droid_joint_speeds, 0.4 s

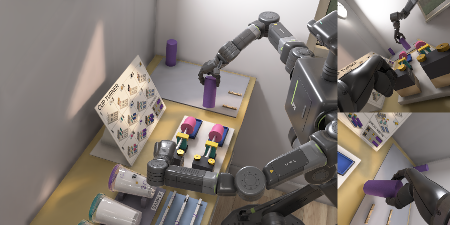R joints 94 85 -97 133 56 -93 75, 325 -402 949, -26 -12 -96, 84 -52 -16, 50, tips 16 14 124, 23 80 126, 5 79 125, -10 41 56, -22 42 51. L joints 68 18 -64 41 133 -83 -92, 536 35 917, -16 -53 -83, 18 81 -55, 0, tips 21 -44 80, 17 -51 125, 6 -43 75, -10 -40 67, -22 -39 60. Torso joints 302. Base. Camera 669 1136 2029, -8 -77 -63, -100 6 6

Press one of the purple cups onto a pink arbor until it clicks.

[-0.02, 0.15, 0.09, -0.25, 0.51, 0.45, -0.02, 0.63, -0.003, 0.001, 0.000, 0.000, 0.000, 0.000, 0.000, 0.000, 0.000, 0.001, 0.004, -0.002, 0.000, 0.000, 0.000, 0.00, 0.00, 0.00, 0.00, 0.00, 0.00, 0.00, 1.00, 0.000, 0.000, 0.000, 0.000, 0.000, 0.000, 0.000, 0.000, 0.000, 0.000, 0.000, 0.000, 0.000, 0.000, 0.000, 0.000, 0.000, 0.000, 0.000]
